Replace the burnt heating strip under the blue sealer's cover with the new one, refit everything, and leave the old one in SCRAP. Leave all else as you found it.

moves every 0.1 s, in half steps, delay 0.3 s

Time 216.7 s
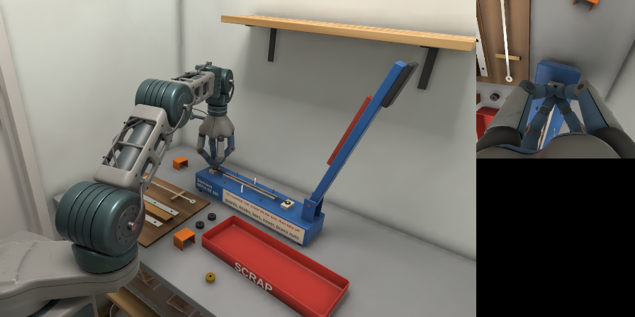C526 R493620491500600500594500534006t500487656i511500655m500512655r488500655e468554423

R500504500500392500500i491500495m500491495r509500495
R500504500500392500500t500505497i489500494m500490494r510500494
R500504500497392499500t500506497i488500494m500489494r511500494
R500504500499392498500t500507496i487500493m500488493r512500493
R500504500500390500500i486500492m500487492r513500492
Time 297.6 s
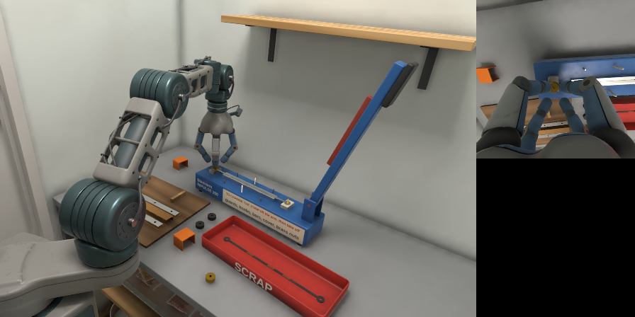C526 R493616486500600500512500401029t500476657i525500657m500524657r476500657e466547419

R504522394501402502500
R505520396501402502500
R505520396498400501500
R505522396498400501500
R505522396498402501500
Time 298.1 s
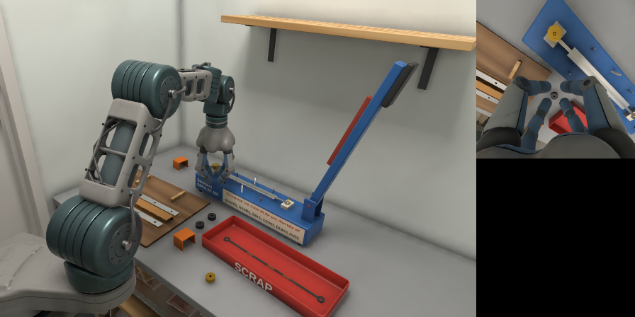C526 R494620459500600501584500446029t500476657i525500657m500524657r476500657e465539394

R505520396500402500500
R505520396500400500500
R504520394498400501500
R505520396497402499500
R506522398500402500500
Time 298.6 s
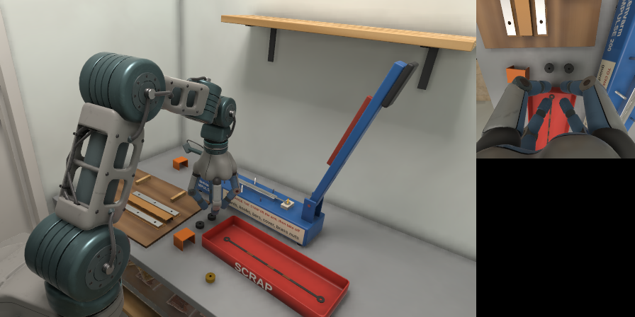C526 R495626431500600501594499535029t500476657i525500657m500524657r476500657e461533373

R505522396498402501500e480498436
R504526399498404501500
R502528407500410500500
R503524429500428500500
R502518451497452499500
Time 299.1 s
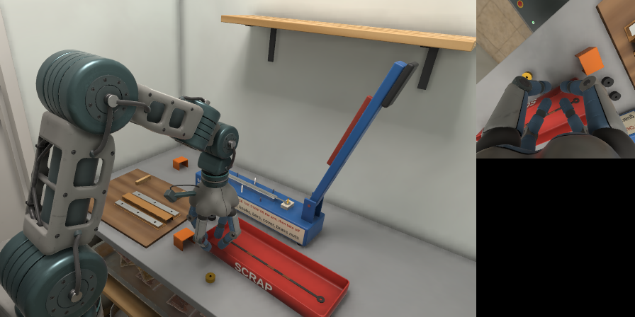C526 R497633402500600500530500595029t500476657i525500657m500524657r476500657e456531355

R502508476497476499500
R501502493
R500500500500498500500
R500500500500500500500
R500502500
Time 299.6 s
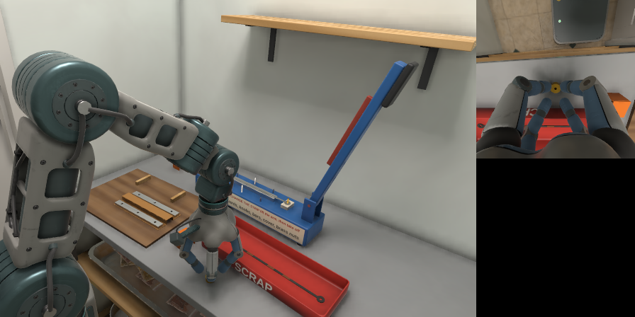C526 R497637391500600500492500600029t500476657i525500657m500524657r476500657e454531350

R498512501
R497524499
R497528499
R500528500
R500516500
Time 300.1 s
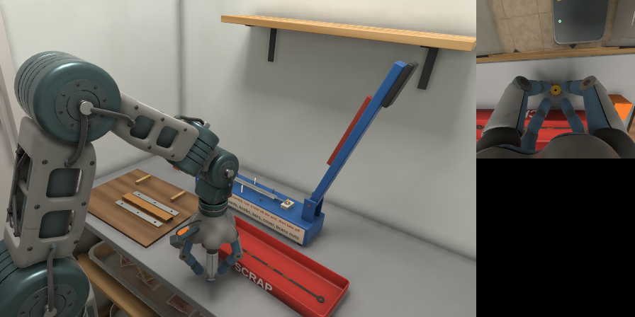C526 R497639391500600500492500600029t500476657i525500657m500524657r476500657e455531351

R500506500
hold
hold
Rt500511500i488500500m500488500r512500500
Rt500512500
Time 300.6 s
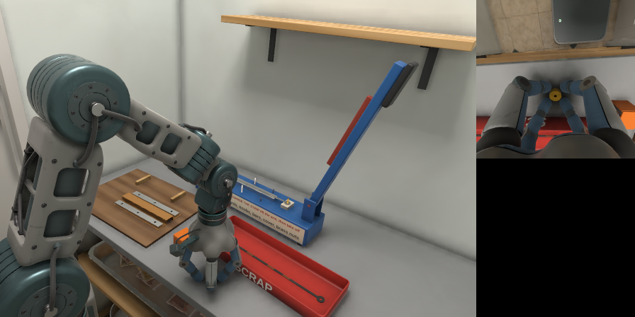C526 R497643391500600500492500600029t500476657i525500657m500524657r476500657e457532352

Rt500506500i494500500m500494500r506500500
Rt500502497i496500496m500495496r504500496
Rt500505495i491500493m500491493r509500493
Rt500506495i490500493m500489493r511500493
Rt500506497i491500495r510500495
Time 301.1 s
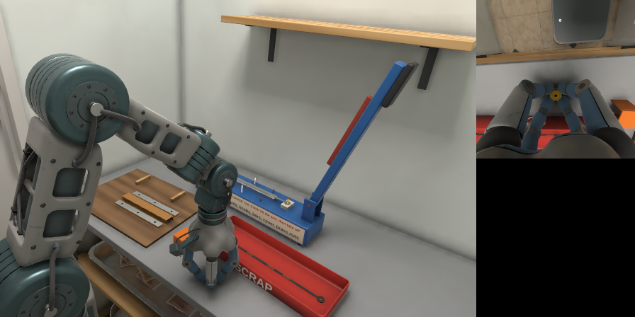C526 R497643391500600500492500600018t500482658i519500658m500519659r481500658e456532352

Rr509500496
Rt500505498
Rm500491496
hold
R501490502
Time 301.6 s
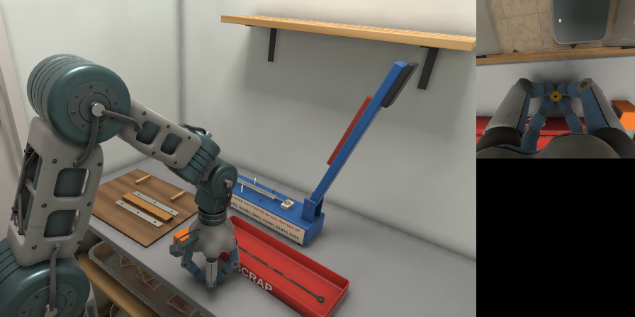C526 R497643391500600500492500600017t500482656i518500656m500518657r482500657e457532352

R502474503500498500500
R514460517500492500500
R536454539500482500500
R554456559500472500500
R562464568500468500500
R564470572500466500500
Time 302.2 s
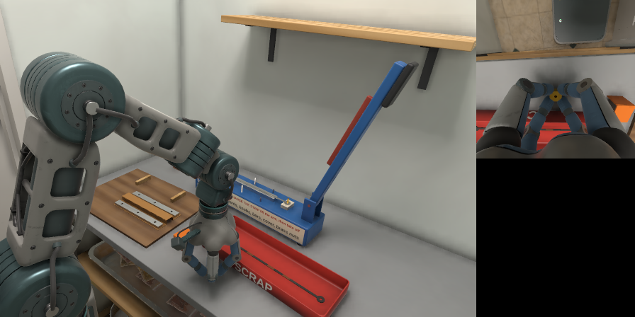C526 R499637393500600500487500599017t500482656i518500656m500518657r482500657e457531353

R565474574500464500500
R565476574499464498500e546526557
R565476574501466497500e549532557
R565474574502466499500
R567474573502466499500
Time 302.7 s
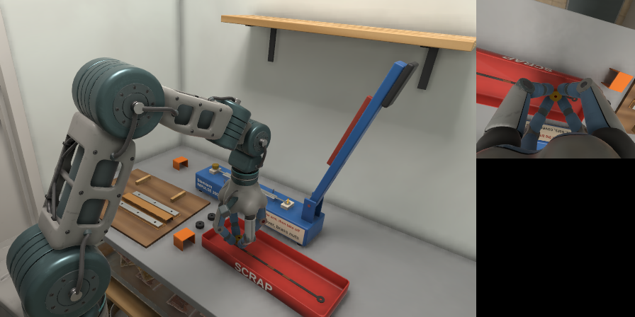C526 R516628412499600500457500590017t500482656i518500656m500518657r482500657e469536367

R566476575501466497500
R565474574501466497500
R563478570500466500500
R561484567500468500500
R548492556501474497500
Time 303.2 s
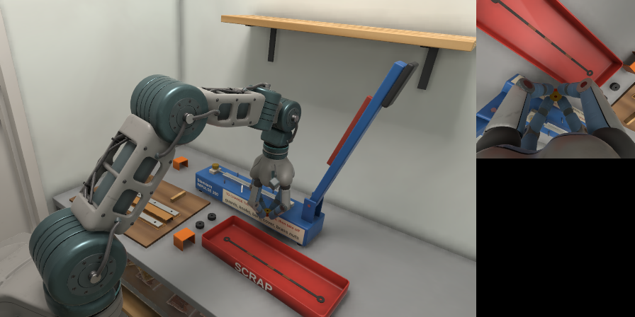C526 R534621432500600500431500572017t500482656i518500656m500518657r482500657e483546385

R530498536501484497500
R513500515i492500497m500490495
R506502503502498499500
R503500501
hold
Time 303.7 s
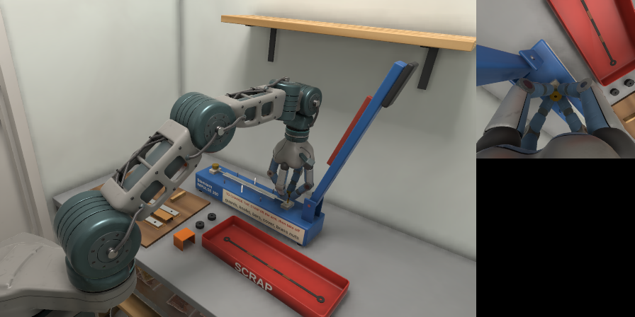C526 R546618445499600500416500554017t500482656i518500656m500518657r482500657e491555399

hold
R500504500
R500508500
R500510500
R500512500
